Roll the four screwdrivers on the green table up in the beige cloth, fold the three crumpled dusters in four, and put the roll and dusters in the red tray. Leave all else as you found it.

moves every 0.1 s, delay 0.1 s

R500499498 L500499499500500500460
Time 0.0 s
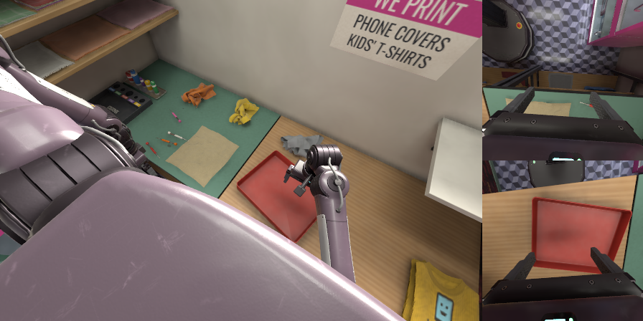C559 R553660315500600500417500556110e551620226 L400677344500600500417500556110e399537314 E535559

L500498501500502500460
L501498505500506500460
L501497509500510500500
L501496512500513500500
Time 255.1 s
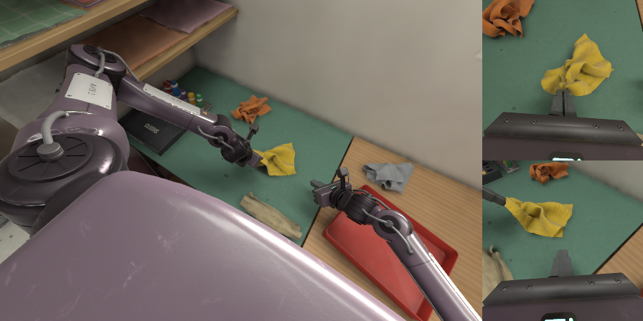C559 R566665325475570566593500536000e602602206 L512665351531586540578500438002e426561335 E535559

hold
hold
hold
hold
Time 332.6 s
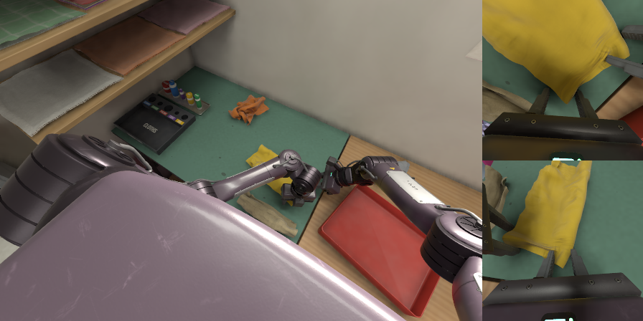C559 R570685334445581522537501593031e589583259 L550687312500600498600500493052e473618289 E535559

R499503500501500499496
hold
R499503500500500499496
hold
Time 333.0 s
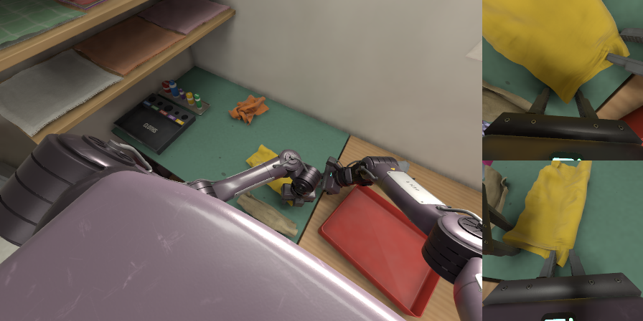C559 R570685334445580522538500593025e590583258 L550687312500600498600500493052e473618289 E535559

R500503500501501499496
hold
R500503499500500499496
hold
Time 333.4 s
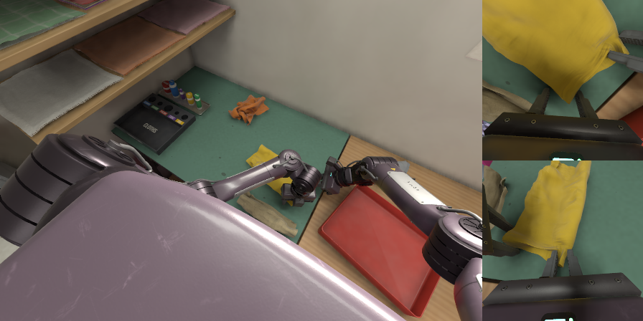C559 R570685334445580523538500592018e590583258 L550687312500600498600500493052e473618289 E535559

R499503499500500499496
hold
R500503500501500499497
hold
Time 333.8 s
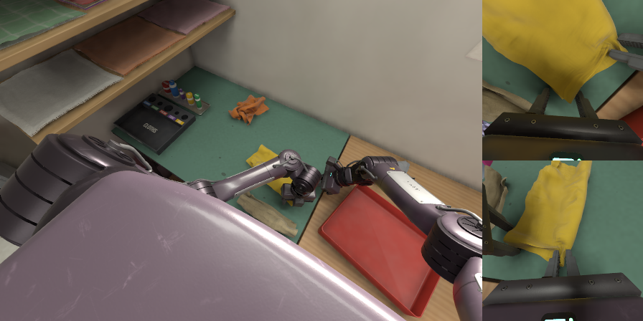C559 R570685334445581522538501593012e590583259 L550687312500600498600500493052e473618289 E535559

R500503500500500499497
hold
R500503500501501499497
hold
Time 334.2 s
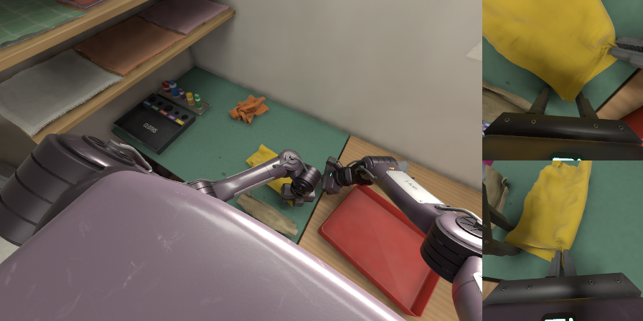C559 R570685334445581521537501593005e589583259 L550687312500600498600500493052e473618290 E535559

hold
hold
hold
R500503500500500499506 Le502495512
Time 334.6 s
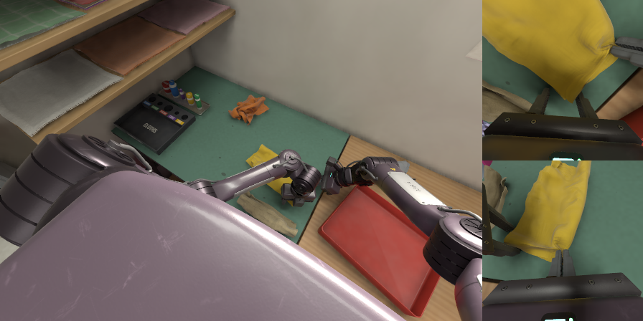C559 R570685334445581523538500592003e590583258 L550687312500600498600500493052e473618289 E535559

L500501500e503491522
Le503489525
Le503489526
Le503488526
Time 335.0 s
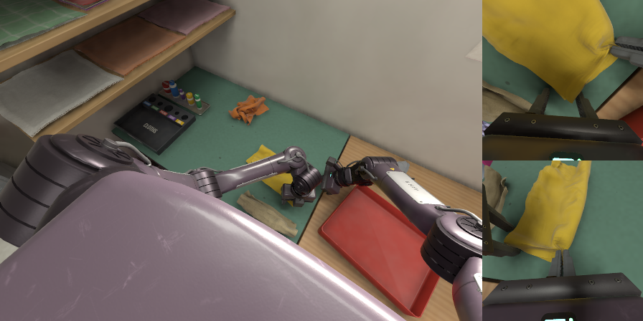C559 R570686334445581522538501593003e590583258 L550688312500600498600500493052e474615296 E535559

Le503486526
Le503484525
Le504484524
Le504483523
